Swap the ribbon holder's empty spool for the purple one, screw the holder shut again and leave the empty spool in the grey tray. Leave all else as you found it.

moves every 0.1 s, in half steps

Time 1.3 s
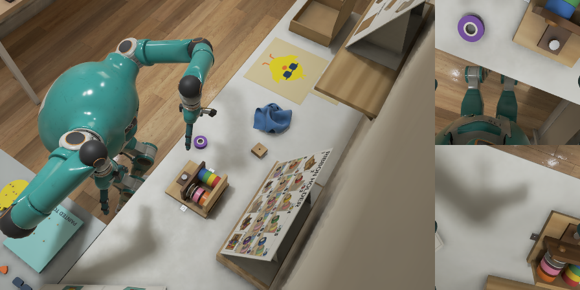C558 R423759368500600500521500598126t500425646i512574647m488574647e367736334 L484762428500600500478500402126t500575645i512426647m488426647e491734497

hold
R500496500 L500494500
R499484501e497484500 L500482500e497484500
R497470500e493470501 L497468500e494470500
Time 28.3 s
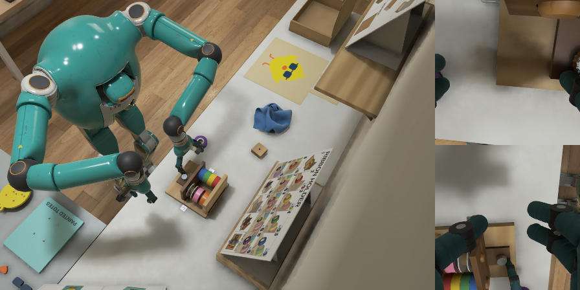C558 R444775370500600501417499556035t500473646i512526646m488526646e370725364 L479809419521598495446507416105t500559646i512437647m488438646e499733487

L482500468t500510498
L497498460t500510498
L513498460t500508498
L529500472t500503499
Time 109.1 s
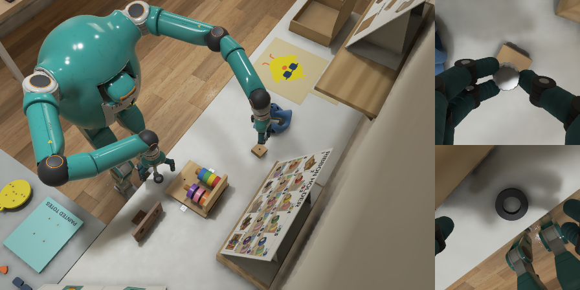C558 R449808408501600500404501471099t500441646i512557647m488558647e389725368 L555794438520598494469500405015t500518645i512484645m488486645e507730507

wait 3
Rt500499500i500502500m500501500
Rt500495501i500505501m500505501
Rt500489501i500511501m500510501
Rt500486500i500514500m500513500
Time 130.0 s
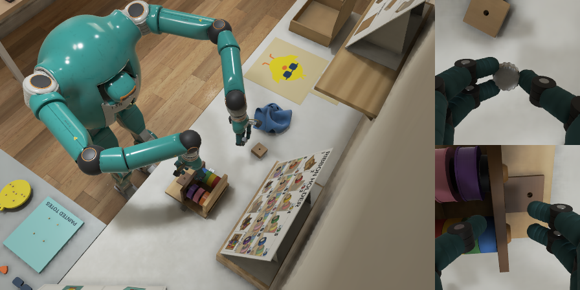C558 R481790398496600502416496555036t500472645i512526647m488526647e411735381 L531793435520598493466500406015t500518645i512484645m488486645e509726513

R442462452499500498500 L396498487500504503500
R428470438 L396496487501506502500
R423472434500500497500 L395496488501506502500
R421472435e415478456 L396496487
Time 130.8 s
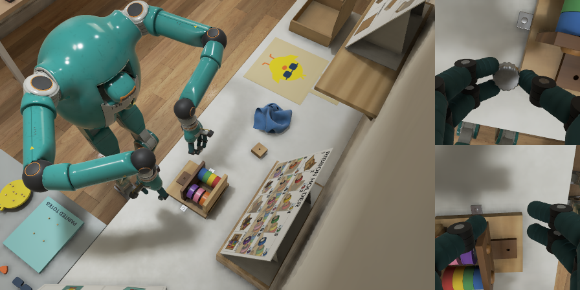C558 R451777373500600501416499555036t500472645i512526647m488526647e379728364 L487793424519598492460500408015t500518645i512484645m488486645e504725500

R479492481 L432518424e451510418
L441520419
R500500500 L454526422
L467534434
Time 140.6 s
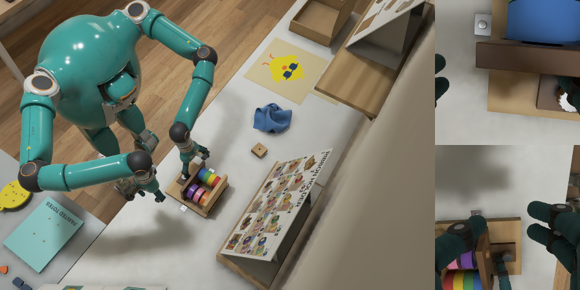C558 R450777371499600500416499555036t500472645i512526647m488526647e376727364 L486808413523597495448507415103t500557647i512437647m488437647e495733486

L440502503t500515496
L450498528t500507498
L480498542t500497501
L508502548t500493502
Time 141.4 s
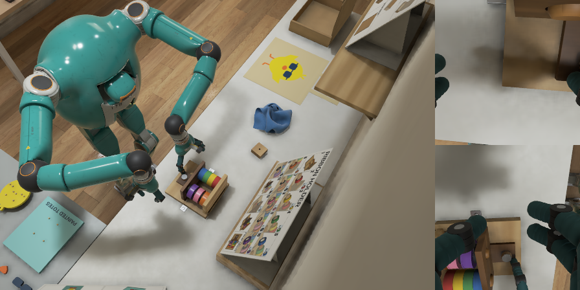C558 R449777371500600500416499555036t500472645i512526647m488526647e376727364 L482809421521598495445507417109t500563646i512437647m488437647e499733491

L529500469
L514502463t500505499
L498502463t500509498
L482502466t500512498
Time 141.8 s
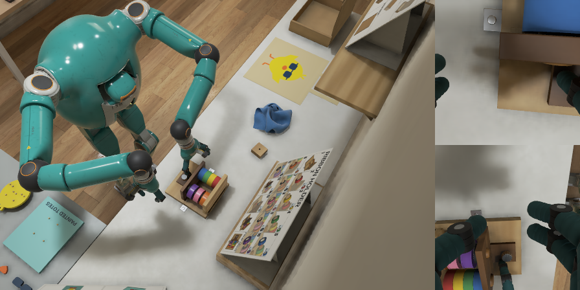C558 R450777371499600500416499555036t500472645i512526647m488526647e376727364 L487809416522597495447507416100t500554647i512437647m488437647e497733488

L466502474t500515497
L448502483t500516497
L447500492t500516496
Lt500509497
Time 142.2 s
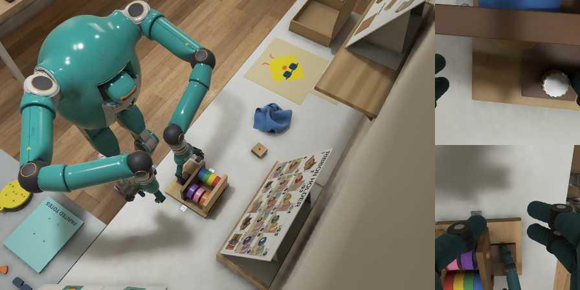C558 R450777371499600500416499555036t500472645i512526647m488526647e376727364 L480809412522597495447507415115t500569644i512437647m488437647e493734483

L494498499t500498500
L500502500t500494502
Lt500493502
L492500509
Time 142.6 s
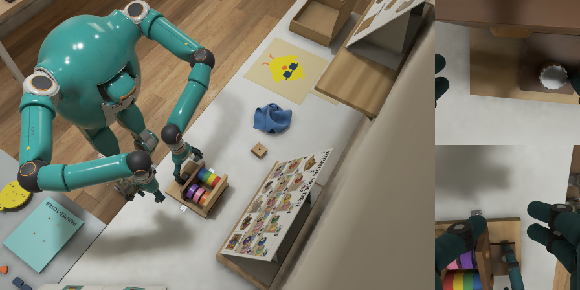C558 R450777371499600500416499555036t500472645i512526647m488526647e376727364 L479809412522597495446507416112t500566645i512437647m488437647e493734483

L479500528
L485502541t500499500
L505502547
L525500539
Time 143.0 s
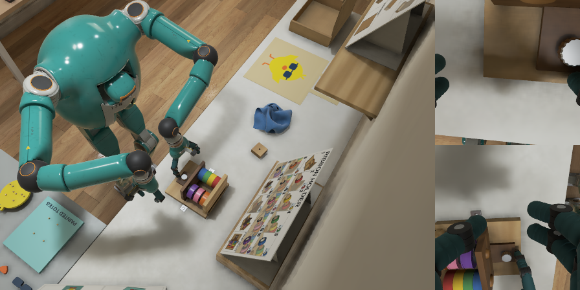C558 R450777371500600500416499555036t500472645i512526647m488526647e376727364 L477809420522597494446507416110t500564645i512437647m488437647e497733488

L535500520
L533502499
L528500480
L519500469
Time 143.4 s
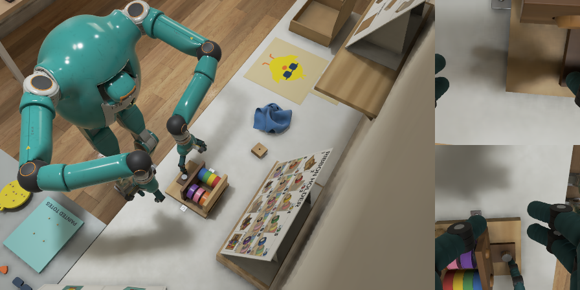C558 R450777371499600500416499555036t500472645i512526647m488526647e376727364 L484809421522598495446507416108t500562646i512437647m488437647e499733491

L514500460
L501500458t500507499
L484500461t500511498
L466502471t500515498
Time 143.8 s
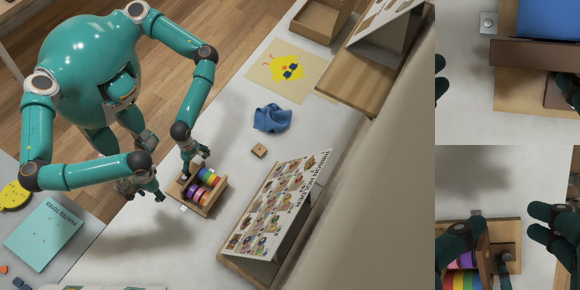C558 R450777371499600500416499555036t500472645i512526647m488526647e376727364 L487809414522597495447508415100t500554647i512437647m488437647e496734487

L449502482t500517497
L444500489500500503500t500500498i500509500m500508500
L458500490498492504500t500491499i500512500m500512500
L486498483497478503500t500496500i500512500m500512500
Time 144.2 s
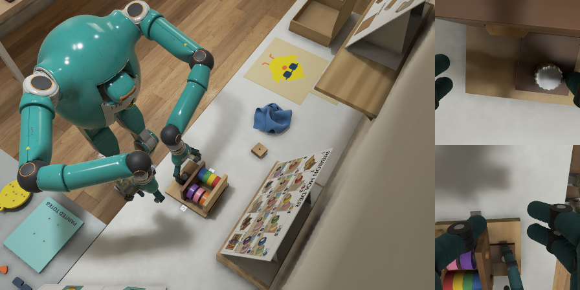C558 R449777371500600500416499555036t500472645i512526647m488526647e376727364 L478809411521598495451506413099t500560645i512444647m488443647e492735482

L492502478497470505500i500512500m500512500
L488502473495466504500i500512500m500512500
L487500475495464504500i500512500m500512500
L485500476495466504500i500512500m500512500
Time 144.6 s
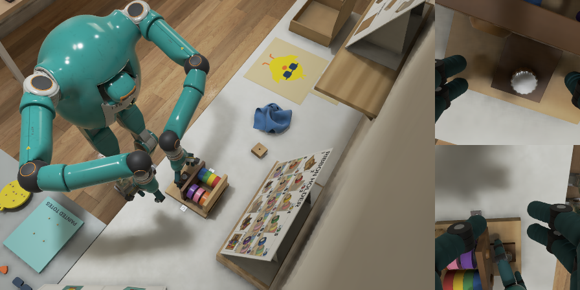C558 R450777371499600500416499555036t500472645i512526647m488526647e376727364 L476809406519598497474502403088t500562645i512457646m488457647e487736478

L489502480497472503500i500512500m500512500
L494504487498482501500i500512500m500512500
L498502494498492501500t500498500i500507500m500508500
Lt500484500i500503499m500503499
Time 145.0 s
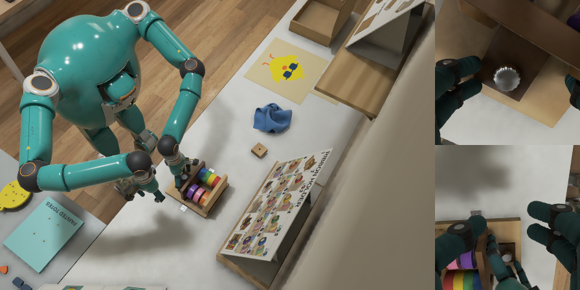C558 R450777371499600500416499555036t500472645i512526647m488526647e376727364 L474810403517598498489500401075t500562645i512470647m488470647e484738475

Lt500488500i500503500m500503500
Lt500483500i500511500m500511500
Lt500485500m500511500
Lt500487500i500512500m500512500
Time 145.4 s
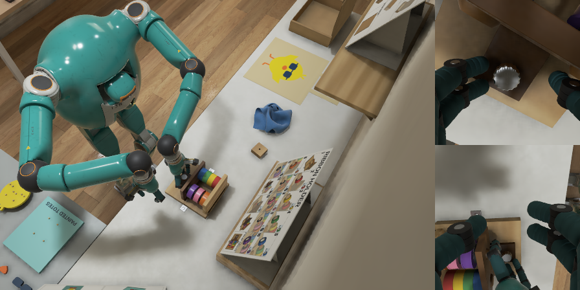C558 R450777371499600500416499555036t500472645i512526647m488526647e376727364 L474810403517598498489500401050t500544646i512478647m488478647e484738475

Lt500488500i500505500m500505500
Lt500488500i500505500m500505500
Lt500488500i500503500
Lt500488500
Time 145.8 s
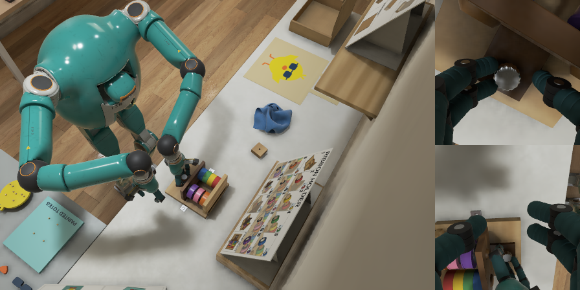C558 R450777371499600500416499555036t500472645i512526647m488526647e376727364 L474810403517598498489500401029t500530646i512484647m488483647e484738475

Lt500488500i500501500m500500499
Lt500495499i500502499m500503499
Lt500496498i500507498m500507498
Lt500491495i500512496m500513496
Lt500484492i500517493m500517493
Li500515494
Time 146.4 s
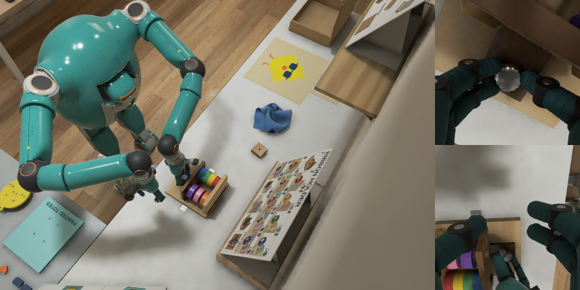C558 R450777371499600500416499555036t500472645i512526647m488526647e376727364 L474810403517598498488500401015t500519644i512487646m488487646e484738475

Lt500483493i500516494m500517494
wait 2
L500498497500526500500
L499500498500552500500
L500500500498560501500
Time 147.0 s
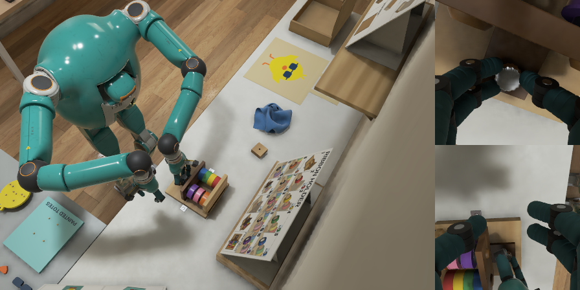C558 R450777371499600500416499555036t500472645i512526647m488526647e376727364 L474810403517598496470501405015t500519644i512488646m488487646e486737476

L500500500498562501500
L499500498500562500500
L499500498500558500500
L499500498498536501500
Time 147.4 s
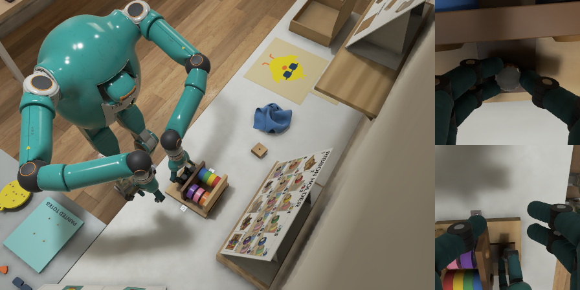C558 R450777371499600500416499555036t500472645i512526647m488526647e376727364 L474810403513598488429501429015t500520644i512488646m488488646e490737480

L499500498498514501500
hold
hold
Lt500487495i500512495m500512495
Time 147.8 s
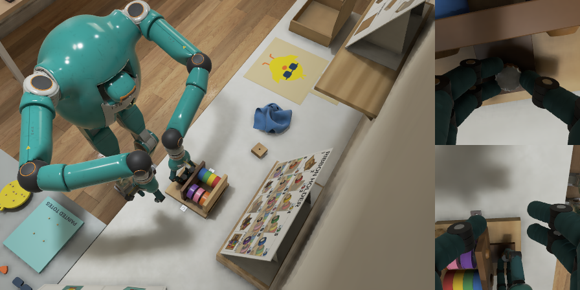C558 R450777371499600500416499555036t500472645i512526647m488526647e376727364 L474810403512598488427500431015t500520644i512488646m488488646e490737481

L499500498500496500500t500496499i500504499m500504499
L497500497500480500500t500501500i500499500m500499500
L497500497500462500500t500502500i500498500m500498500
L497500497498446501500t500503500i500497500m500497500
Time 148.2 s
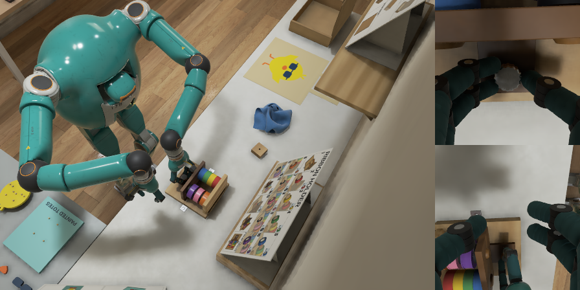C558 R450777371499600500416499555036t500472645i512526647m488526647e376727364 L474810403514598490442500418020t500522644i512486647m488484647e489737479

L499500498500436500500t500504500i500496500m500497500
L499500498499432498500t500506500i500488499m500490499
L500500497499436498500t500498501i500499500m500500499
L500500497500460500500t500495501
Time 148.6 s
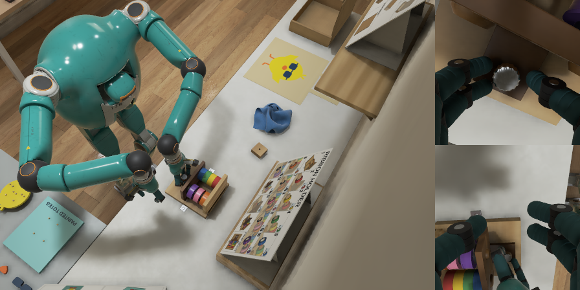C558 R450777371499600500416499555036t500472645i512526647m488526647e376727364 L474810403517598497486500401028t500525645i512479647m488479646e485738476

L500500500500484500500t500495500i500509499m500508499
Lt500499501i500503500m500502501
Lt500496500i500503500m500504500
Li500499500m500498500
Lt500495500
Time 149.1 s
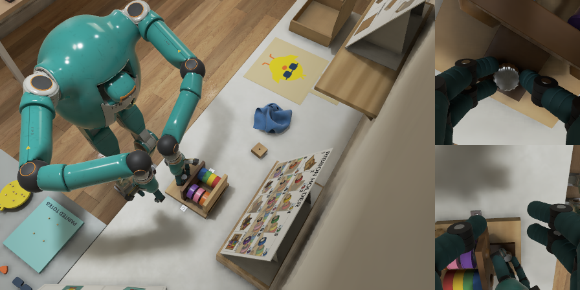C558 R450777371499600500416499555036t500472645i512526647m488526647e376727364 L474810403518598498489500401019t500519646i512484647m488483647e484738475

L500500500500506500500t500496499i500504499m500505499
L501500502500526500500t500489495i500511496m500511496
L500500503500548500500t500483492i500517494m500516495
L500500503500560500500i500515494
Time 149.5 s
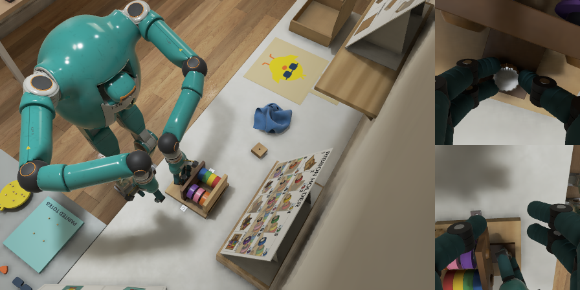C558 R450777371499600500416499555036t500472645i512526647m488526647e376727364 L474810403517598493465500406016t500518645i512486646m488485646e486737477

L501500502501562502500t500481491i500515494m500514495
L501500502501562502500t500480491i500515494
L501498502500558500500
L501498502499536498500
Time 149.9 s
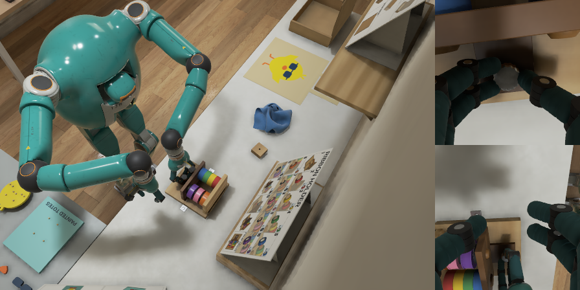C558 R450777371499600500416499555036t500472645i512526647m488526647e376727364 L474810403512598488429500429015t500518645i512486646m488486646e490737480

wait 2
Lt500485494i500512496m500509497
Lt500495498i500504499m500503499
R500500500 L500498500500502500500t500501500i500499500m500499500
Lt500502500i500498500m500498500
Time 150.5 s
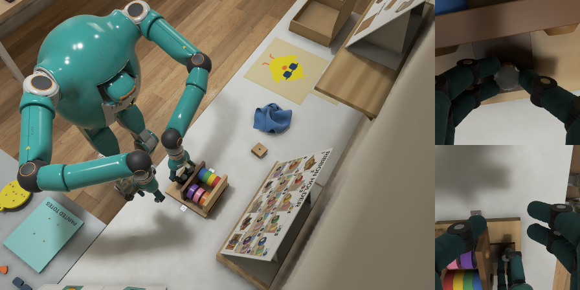C558 R450777371499600500416499555036t500472645i512526647m488526647e376727364 L474810403512598487428500431017t500519645i512485647m488486646e490737481

L502500499t500503500i500497500m500496500
Lt500504500i500496500m500496500
Lt500513500i500486500m500485500
Lt500510500
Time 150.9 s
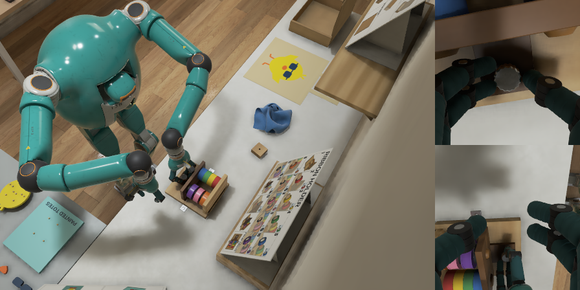C558 R450777371499600500416499555036t500472645i512526647m488526647e376727364 L474809403512598487427500431028t500525645i512480647m488480646e490737481

Lt500507500
Lm500496500
hold
hold
L500496500
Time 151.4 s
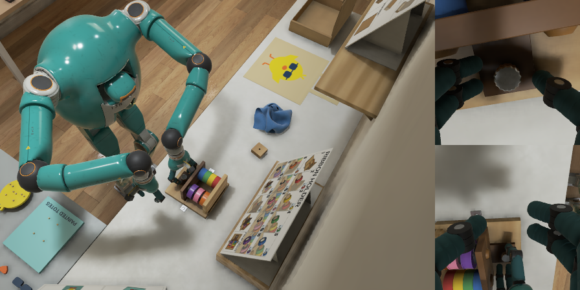C558 R450777371499600500416499555036t500472645i512526647m488526647e376727364 L474810403512598487427500431045t500532645i512470647m488470646e490737481

L500480500
L500460503t500504500i500495500m500495501
L498444517t500513500i500487500m500487501
L500434534t500517500i500483500m500483500
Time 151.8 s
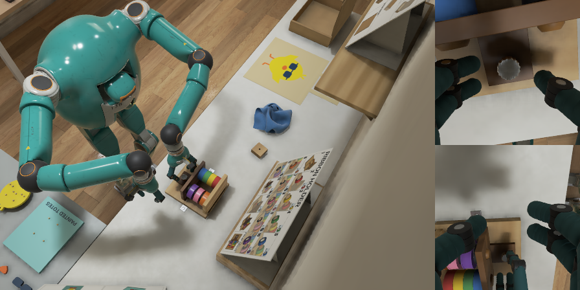C558 R449777371499600500416499555036t500472645i512526647m488526647e376727364 L474802405513598487427500431053t500535646i512466647m488466647e492732482

L500432554
L504436571
L512444581501500502500
L517456584e540462571
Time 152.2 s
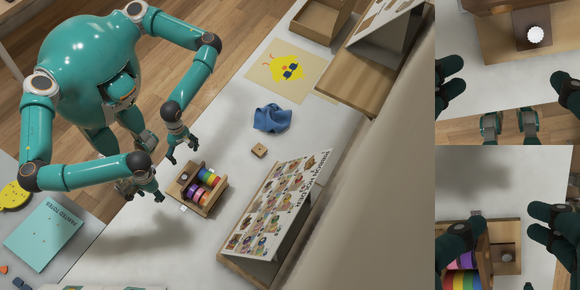C558 R449777371500600500416499555036t500472645i512526647m488526647e376727364 L475788419513598486427500431079t500549645i512453647m488453646e501723494

L517470571
L511480551
L506488526
hold
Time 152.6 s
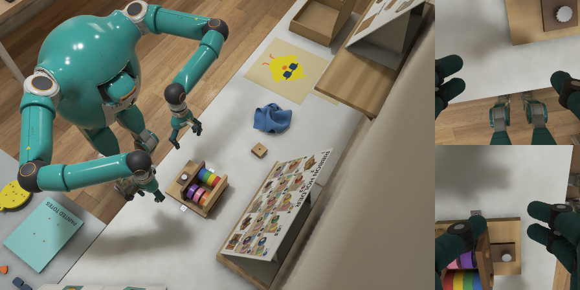C558 R450777371500600500416499555036t500472645i512526647m488526647e376727364 L478783430512598486427500431079t500549645i512452647m488453646e506718505

hold
hold
hold
hold
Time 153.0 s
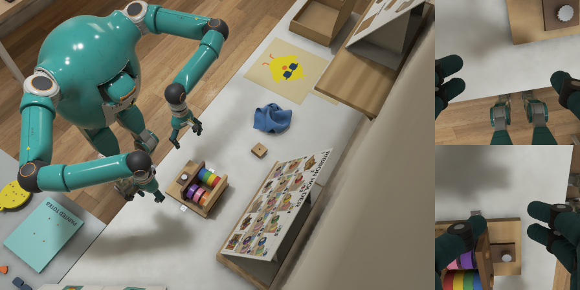C558 R450777371499600500416499555036t500472645i512526647m488526647e376727364 L478783430512598487427500431079t500549645i512452647m488453646e506719505

hold
hold
hold
hold
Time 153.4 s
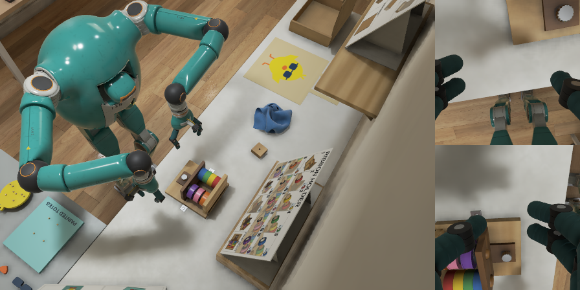C558 R450777371499600500416499555036t500472645i512526647m488526647e376727364 L478783430512598487427500431079t500549645i512452647m488453646e506719505

hold
hold
hold
hold
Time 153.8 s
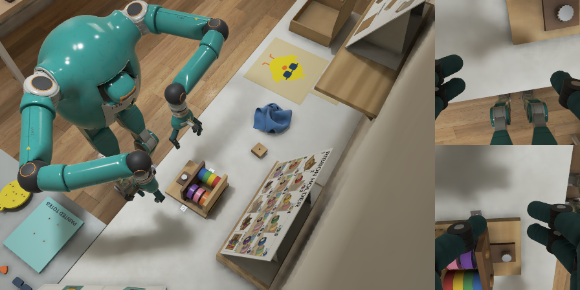C558 R450777371499600500416499555036t500472645i512526647m488526647e376727364 L478783430512598487427500431079t500549645i512452647m488453646e506719505

done
